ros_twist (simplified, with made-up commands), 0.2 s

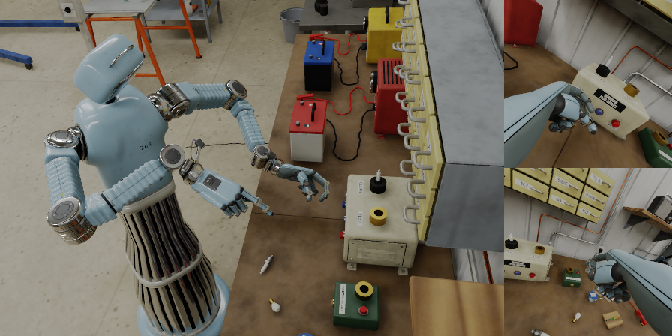R 491 157 346, -7 27 -96, 93 37 3, 0, tips 34 119 86, 32 167 127, 6 62 69, -10 58 62, -21 57 57. L 414 477 114, 83 -40 -39, -35 -92 19, 31, tips 16 -66 127, 26 -114 127, 6 -113 127, -9 -63 71, -21 -60 62. Camera 1280 -236 1283, -65 36 -67, 56 82 -10

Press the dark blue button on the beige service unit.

right_twist: {linear: {x: -0.063, y: 0.127, z: -0.001}, angular: {x: 0.28, y: 0.02, z: 0.38}}
right_gripper: {position: 0.000}
right_thumb: {thumb_x: 0.000, thumb_y: 0.000, thumb_z: 0.000}
right_index: {index_x: 0.000, index_y: 0.000, index_z: 0.000}
right_middle: {middle_x: 0.000, middle_y: 0.000, middle_z: 0.000}
right_ring: {ring_x: 0.000, ring_y: 0.000, ring_z: 0.000}
right_little: {little_x: 0.000, little_y: 0.000, little_z: 0.000}
left_twist: {linear: {x: -0.001, y: 0.019, z: 0.075}, angular: {x: 0.31, y: 0.08, z: -0.61}}
left_gripper: {position: 0.033}
left_thumb: {thumb_x: 0.001, thumb_y: 0.015, thumb_z: 0.001}
left_index: {index_x: 0.000, index_y: 0.000, index_z: 0.000}
left_middle: {middle_x: 0.000, middle_y: -0.006, middle_z: 0.000}
left_ring: {ring_x: 0.000, ring_y: 0.000, ring_z: 0.000}
left_little: {little_x: -0.003, little_y: 0.000, little_z: 0.005}
